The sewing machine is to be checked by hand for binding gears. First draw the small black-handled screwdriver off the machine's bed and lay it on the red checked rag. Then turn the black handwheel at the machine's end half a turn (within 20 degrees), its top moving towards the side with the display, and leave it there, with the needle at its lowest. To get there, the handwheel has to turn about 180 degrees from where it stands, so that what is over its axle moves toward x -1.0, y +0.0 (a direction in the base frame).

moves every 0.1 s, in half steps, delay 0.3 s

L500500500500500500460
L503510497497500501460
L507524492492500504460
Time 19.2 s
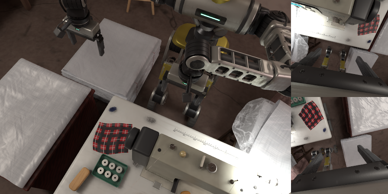C562 R454653385500600500409500542110e457601457 L537653335500600500409500542110e607613329

L515548480485500508460
L521572469475498511469
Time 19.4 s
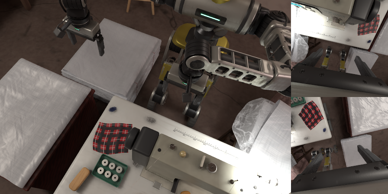C562 R454654385500600500409500542110e457601457 L537653335500600500409500542086e607613329

L526588464470498514500
L527594462468500513500
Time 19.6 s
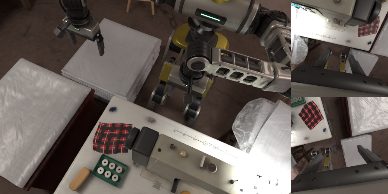C562 R454654385500600500409500542110e457601457 L538657334498600496409500542046e609614329

L528594461468500515500
L528594461470498515500
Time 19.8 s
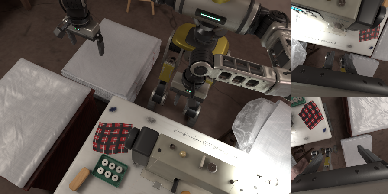C562 R454653385500600500409500542110e457601457 L541665330494599486409500541030e614617327

L529592461470498514500
L529592463470500514500
